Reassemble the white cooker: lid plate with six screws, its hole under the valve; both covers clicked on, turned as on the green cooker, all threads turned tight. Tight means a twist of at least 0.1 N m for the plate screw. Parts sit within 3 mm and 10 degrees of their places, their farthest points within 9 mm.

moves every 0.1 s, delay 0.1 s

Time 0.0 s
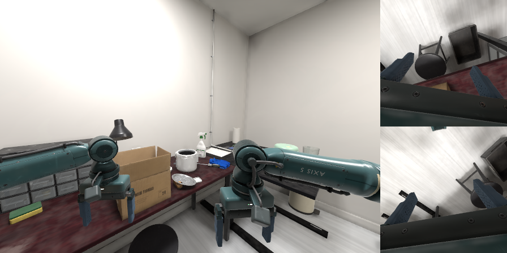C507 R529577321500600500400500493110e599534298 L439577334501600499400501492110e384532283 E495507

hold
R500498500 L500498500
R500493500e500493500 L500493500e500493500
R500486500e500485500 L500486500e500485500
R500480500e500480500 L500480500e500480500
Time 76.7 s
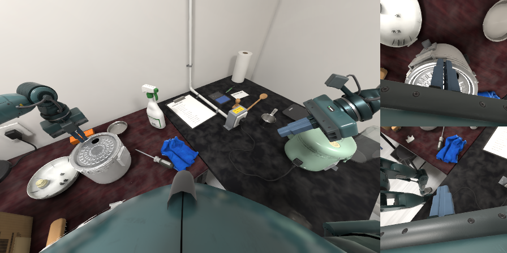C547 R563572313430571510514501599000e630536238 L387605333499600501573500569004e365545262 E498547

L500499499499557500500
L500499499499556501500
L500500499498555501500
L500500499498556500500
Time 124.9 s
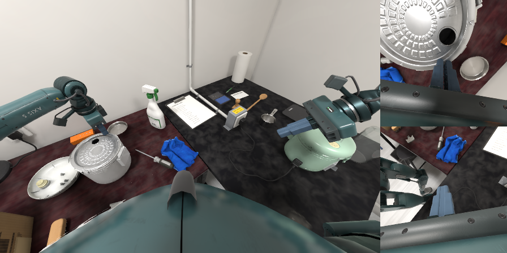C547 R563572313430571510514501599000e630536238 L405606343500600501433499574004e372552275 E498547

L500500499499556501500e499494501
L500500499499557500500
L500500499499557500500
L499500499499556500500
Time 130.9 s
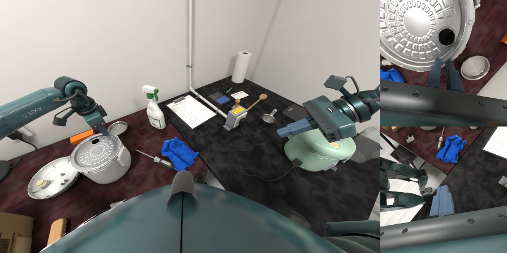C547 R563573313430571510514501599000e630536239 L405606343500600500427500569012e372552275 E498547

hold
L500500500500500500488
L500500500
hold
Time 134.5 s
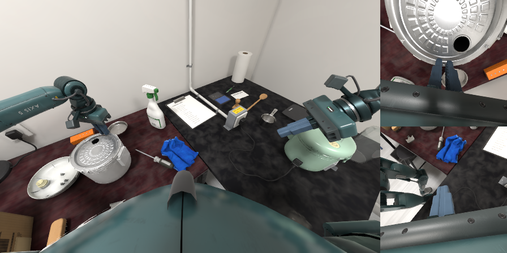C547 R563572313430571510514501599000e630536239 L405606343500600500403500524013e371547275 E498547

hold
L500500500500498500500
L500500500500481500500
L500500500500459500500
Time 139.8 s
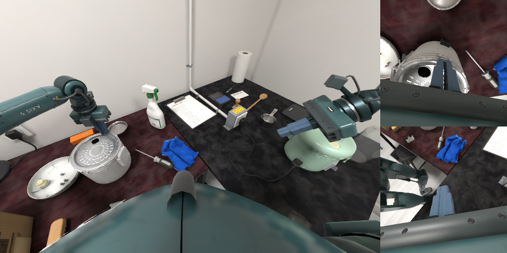C547 R563572313430571510514501599000e630536238 L405605343500600500600500503004e372549275 E498547

L500500499500556501500
L499500500499557501500
L499500500499556501500
L499499499500556501500
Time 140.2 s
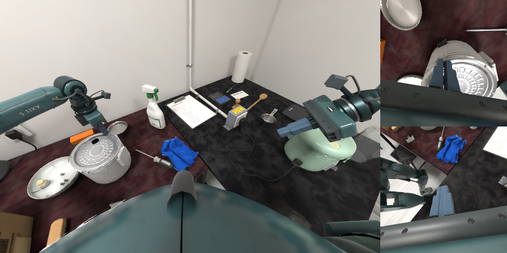C547 R563572313430571510514501599000e630536238 L405605343501600500569500427004e372549275 E498547

L499499499500556501500
L499500500499556501500
L499500500499557501500e500495501
L499499500500556501500
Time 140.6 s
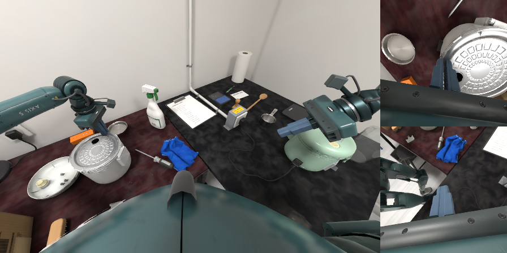C547 R563572313430571510514501599000e630536239 L405605343501600500492500400004e372548275 E498547

L499499500500557501500
L499499500500556501500
L499499500500556501500
L499499500500556501500
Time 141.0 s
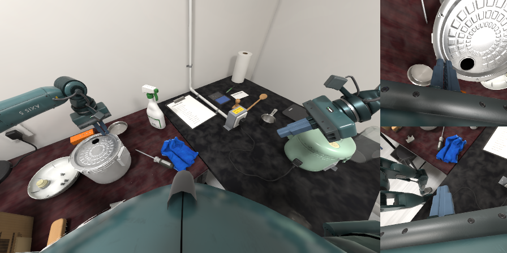C547 R563573313430571510514501599000e630536238 L405606343501600500421501439004e371547275 E498547

L499499500500556501500
L499499500500555501510
L500499500500538501508
hold
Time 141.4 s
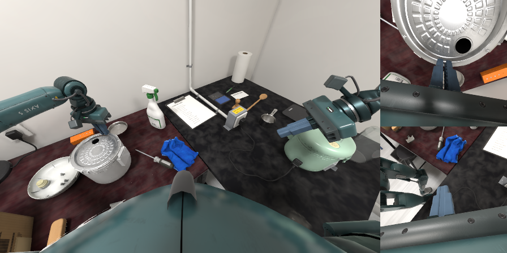C547 R563573313430571510514501599000e630536238 L405606343500600500402500517009e371547275 E498547

L501501500500503500500
L500501500500499500500
L500500500500481500500
L500500500500459500500
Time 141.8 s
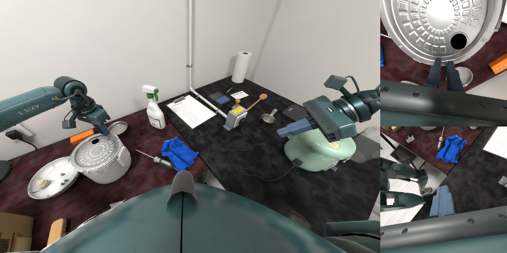C547 R563573313430571510514501599000e630536239 L405606343500600501405500530012e371547275 E498547

L500500500500447500500e500500500
L500500500501445500500
L500500500501444499500
L500500500501444499500
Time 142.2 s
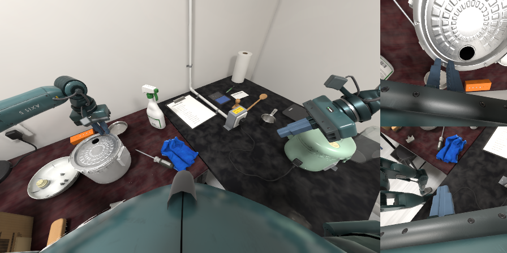C547 R563572313430571510514501599000e630536239 L405605343500600500408500461012e371547276 E498547

L500500500501443500500
L500500500500444500500e500497501
L500500500500444499500
L500500500501444500500
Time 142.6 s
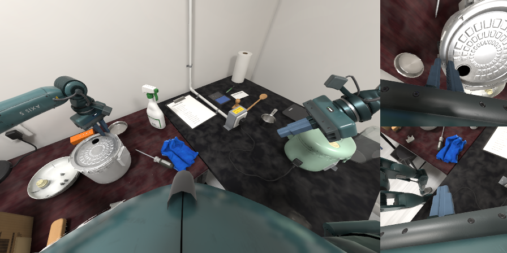C547 R563572313430571510514501599000e630536239 L405606343500600500468500405012e371547276 E498547

L500500500501444500500
L500500500501445500500
L500500500501444500500
L501500500501444500500
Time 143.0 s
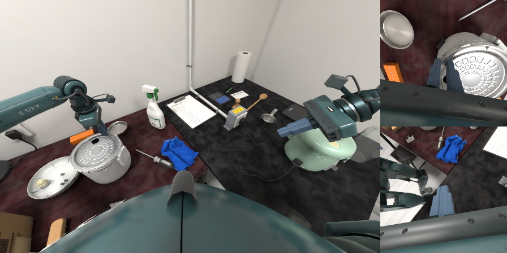C547 R563572313430571510514501599000e630536239 L405605343500600500549500413012e371548275 E498547

L500500500501444499500
L500500500501445499500
L500500500500444500500
L500500500500444500500
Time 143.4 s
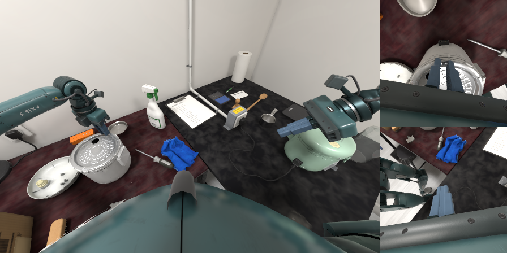C547 R563572313430571510514501599000e630536239 L405605343500600501597500477012e371549275 E498547

L500500500501445500500e500499500
L500500500501444500500
L500500500501444500500
L500501500500444500500
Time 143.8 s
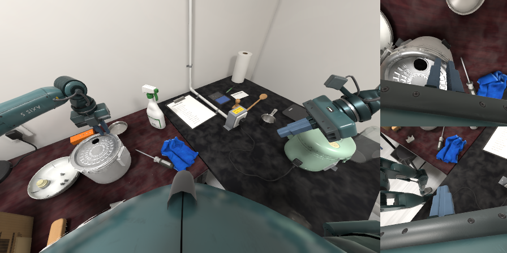C547 R563572313430571510514501599000e630536239 L405605343500600501582500557012e372550275 E498547

L500500500500444499500
L500500500501444499500
L500500500501444500500e499498499
L500500500500445500500
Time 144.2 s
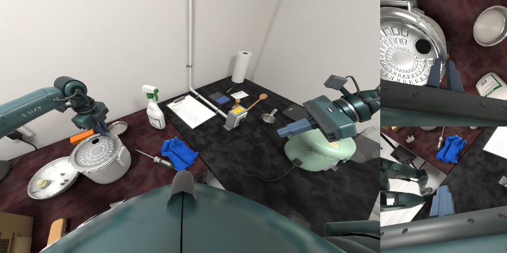C547 R563572313430571510514501599000e630536239 L405606343500600500512500599012e372551275 E498547

L500500500500445500500
L500500500501446500500
L500500500501463500500
L500500500500485500500
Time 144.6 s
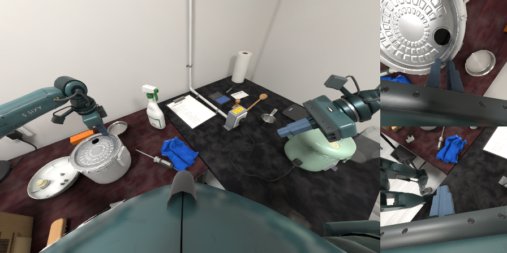C547 R563572313430571510514501599000e630536239 L405606343500600500435500576012e372551275 E498547

hold
L500500500500500500500
hold
L500500500500500500488
hold
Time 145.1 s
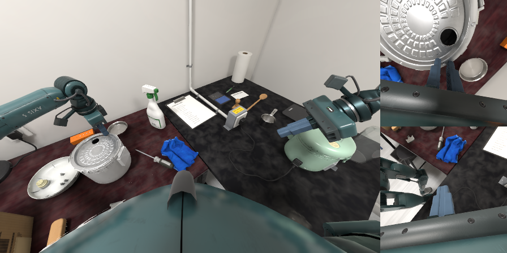C547 R563572313430571510514501599000e630536239 L405606343500600500425500567012e372551275 E498547

hold
hold
L500499500500502500500
L500499500500519500500
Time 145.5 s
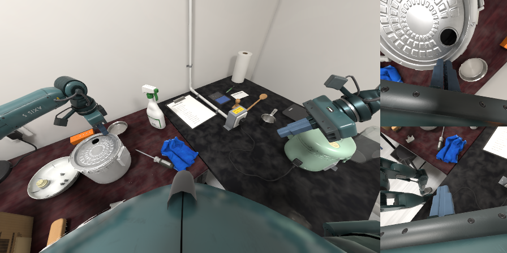C547 R563572313430571510514501599000e630536239 L405606343500600500425500567004e372552275 E498547

L500499500500541500500
L500499500499553500500
L500499500499555500500
L500500500499556500500
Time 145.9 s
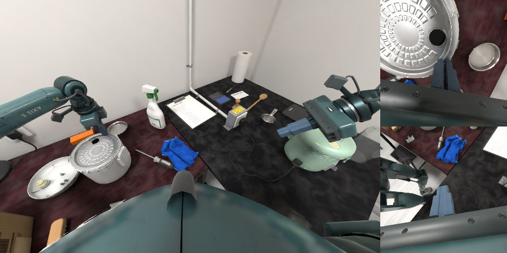C547 R563572313430571510514501599000e630536239 L405606343500600500467500594004e372551275 E498547

L500499499500556500500
L500499499500556500500
L500499500500556501500
L500500500499557501500
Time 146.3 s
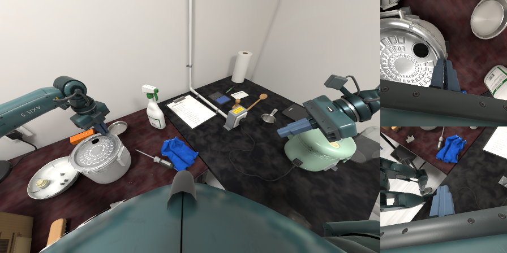C547 R563572313430571510514501599000e630536238 L405606343500600501547499588004e372551275 E498547

L500499499499557500500e499495500
L499499499499556500500
L499499499500556501500
L499500500500556501500
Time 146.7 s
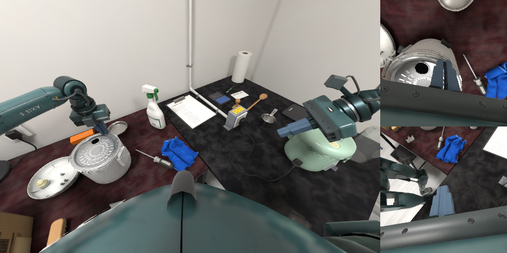C547 R563572313430571510514501599000e630536238 L405605343500600500597499523004e372549275 E498547

L499500500499556501500
L499500500499556501500
L499499499500556501500
L499499499500556501500
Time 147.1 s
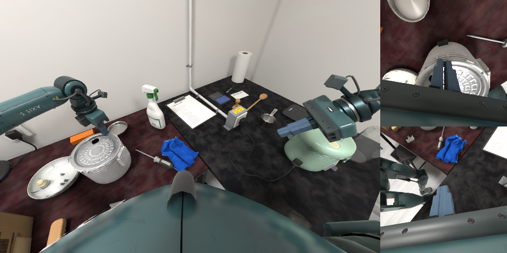C547 R563572313430571510514501599000e630536238 L405606343500600500582500443004e372549275 E498547

L499500500499557501500
L499500500499556501500
L500499500499555500500
L500499500499556500500e499496499
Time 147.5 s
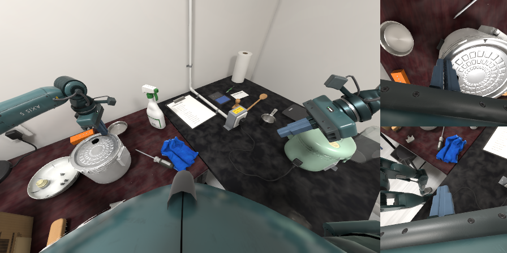C547 R563572313430571510514501599000e630536238 L405606343500600500513500401004e372549275 E498547

L500499499499556500500
L500499499500556500500
L500499499500556501500
L500500500499557501500
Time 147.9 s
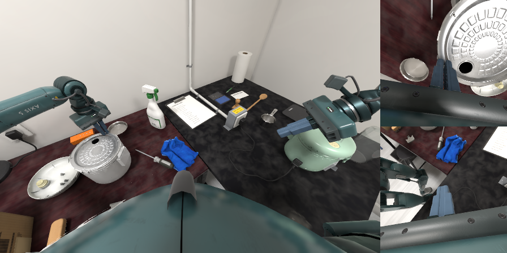C547 R563572313430571510514501599000e630536238 L405606343501600501435501424004e371548275 E498547

L500500500499556501500
L500500499499556501500
L499499499499554501510
L499500499500537501508
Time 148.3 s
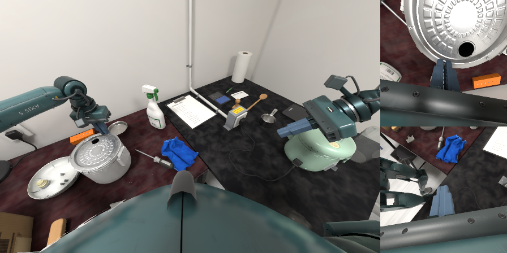C547 R563572313430571510514501599000e630536238 L405606343500600500400500498004e371547275 E498547

L499500500500515501500
L500500500
L501500500500499500500
L500500500500481500500e500497501
